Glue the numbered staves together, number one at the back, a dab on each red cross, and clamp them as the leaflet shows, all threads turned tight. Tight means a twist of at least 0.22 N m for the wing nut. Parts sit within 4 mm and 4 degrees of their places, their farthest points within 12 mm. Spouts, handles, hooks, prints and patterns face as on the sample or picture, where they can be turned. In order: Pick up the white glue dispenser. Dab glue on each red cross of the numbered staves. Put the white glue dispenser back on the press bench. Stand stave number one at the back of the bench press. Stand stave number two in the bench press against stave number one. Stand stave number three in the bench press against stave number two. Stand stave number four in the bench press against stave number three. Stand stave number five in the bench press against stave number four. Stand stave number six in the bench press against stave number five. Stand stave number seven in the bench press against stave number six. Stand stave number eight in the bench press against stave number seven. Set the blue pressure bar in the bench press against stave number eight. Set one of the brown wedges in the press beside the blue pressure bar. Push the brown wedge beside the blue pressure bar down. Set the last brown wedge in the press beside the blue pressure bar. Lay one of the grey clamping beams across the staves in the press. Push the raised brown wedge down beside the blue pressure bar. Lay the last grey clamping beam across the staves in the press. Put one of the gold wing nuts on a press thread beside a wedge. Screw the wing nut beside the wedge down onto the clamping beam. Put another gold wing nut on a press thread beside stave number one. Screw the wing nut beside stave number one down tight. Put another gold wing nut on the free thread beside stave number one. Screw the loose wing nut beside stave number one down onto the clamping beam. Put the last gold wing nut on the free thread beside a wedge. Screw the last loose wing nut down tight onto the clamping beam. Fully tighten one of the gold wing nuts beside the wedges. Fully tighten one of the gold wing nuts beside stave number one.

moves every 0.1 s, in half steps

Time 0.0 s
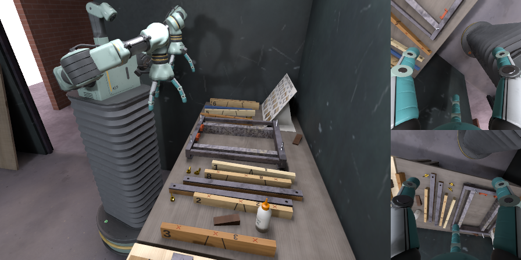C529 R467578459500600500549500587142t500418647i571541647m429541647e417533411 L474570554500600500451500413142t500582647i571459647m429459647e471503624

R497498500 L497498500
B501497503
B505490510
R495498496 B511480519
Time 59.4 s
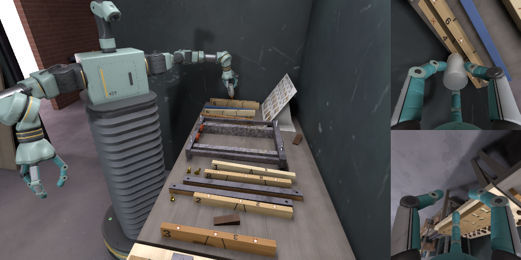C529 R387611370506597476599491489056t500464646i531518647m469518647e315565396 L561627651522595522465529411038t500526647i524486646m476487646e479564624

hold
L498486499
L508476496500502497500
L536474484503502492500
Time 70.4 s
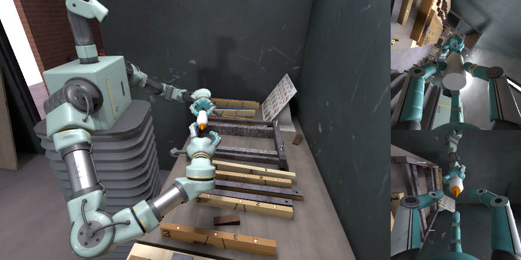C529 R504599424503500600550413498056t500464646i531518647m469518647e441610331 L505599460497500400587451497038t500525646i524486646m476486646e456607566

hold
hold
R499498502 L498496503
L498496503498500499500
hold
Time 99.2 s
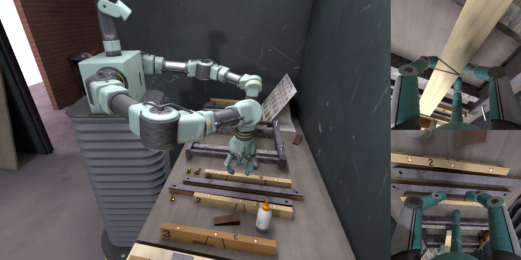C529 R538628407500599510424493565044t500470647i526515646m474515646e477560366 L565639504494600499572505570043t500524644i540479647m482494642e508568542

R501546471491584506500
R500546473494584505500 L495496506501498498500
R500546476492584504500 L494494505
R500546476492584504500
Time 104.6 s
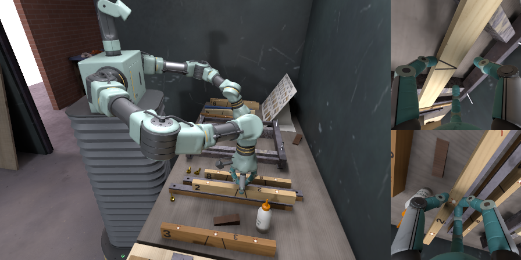C529 R539638398500600500524500597015t500477646i508510642m494510642e476567366 L568641504541591491563479575079t500547647i542476647m459477646e504573567

L553492489496500485500
L551492491496500482500i498501500
L551492491496500482500
L551492491496500482500
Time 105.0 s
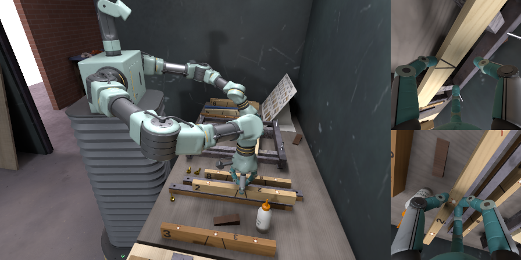C529 R539638398500600500524500597015t500477646i508510642m494510642e476567366 L579640502550586489561474575079t500547647i542476647m459477646e504576563

L550492489496500485500
L553492489497500483500i495502500
L558494488496500482500i488505500
R502498501 L564498487495500479500i481509501
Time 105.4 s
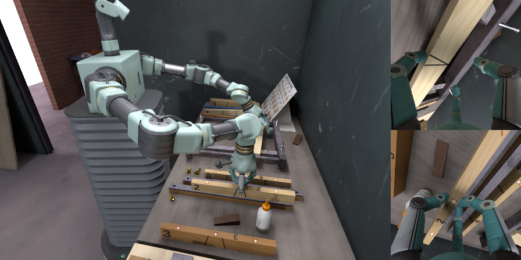C529 R538638398500600500524500597015t500477646i508510642m494510642e476567366 L586638500556582488559471576093t500547647i561466643m459477646e505577558

L563500489494500481500i473513502
L554502490i465517503
L540502492i461520502
L531500495498500489500i459520500
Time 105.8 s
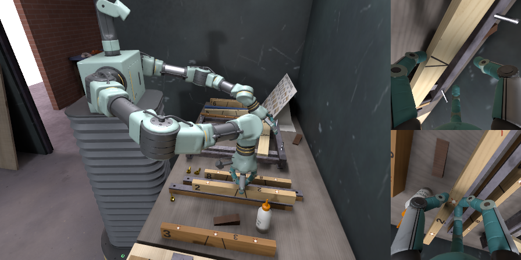C529 R539638398500600500524500597015t500477646i508510642m494510642e477567366 L594639499559580487558470576091t500547647i558468645m459477646e506579552

Rm508488493 L524498495i458521498
Li456521496
L508492499i456522494
L493488502i460520492
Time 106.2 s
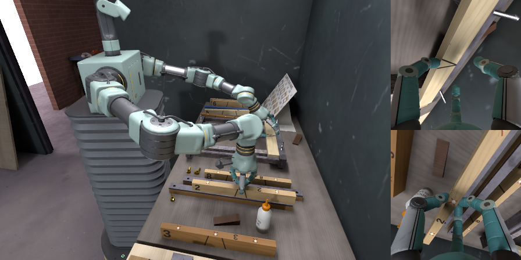C529 R539638398500600500524500597015t500477646i508510642m494510642e477567366 L595639498560579487557469576074t500547647i535479646m459477646e506580550

L481486506i476512494
Li481509495
L496490502i488506497
Li494502499
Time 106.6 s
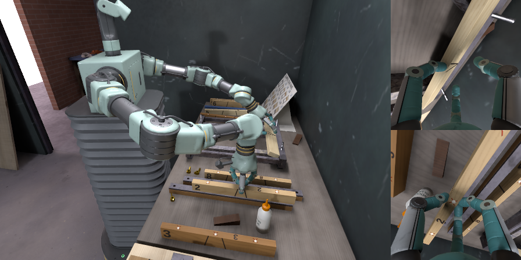C529 R539638398500600500524500597015t500477646i508510642m494510642e476567366 L593638499562577486557468576066t500547647i524485644m459477646e505579555

Li498500500
Li501498501
Li503497501
R498496503 Li504497501
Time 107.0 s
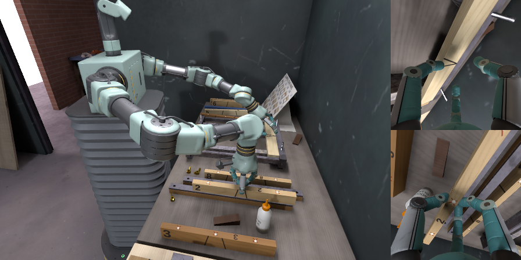C529 R539638398500600500524500597015t500477646i508510642m494510642e476567366 L593638499562577486556468576069t500547647i528482646m459477646e505579555

R498496503 Li507497500
Rm507487493 Li511495501
Li511496501
hold
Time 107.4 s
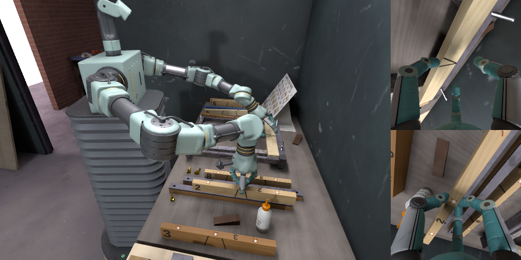C529 R539638398500600500524500597015t500477646i508510642m494510642e476567366 L593638499563577486556468576077t500547647i539477647m459477646e505579555

hold
R497476518503478500500 L474454508488522503500t500496500i497502500m504502500
R495456531507456500500 L448410517474542506500t500497500i495502499
R493442544508440499500m509489493 L426380527465556504500t500491499i488507498m511506499
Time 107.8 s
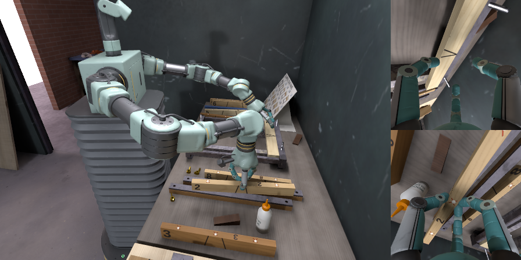C529 R539634401500600503506497600015t500477647i508510642m494510642e477565366 L588628499557576469569476569071t500544647i537479646m462478646e504577565

R490444547508438499500 L411386527463558503500t500498500i497501500m502501500
R490448547508438499500 L402396525467558498500t500490498i490506498m510506498
R491452546508440499500 L395406522469558495500t500501501i504498501m497498501
R493454547510440497500 L385422522474556488500
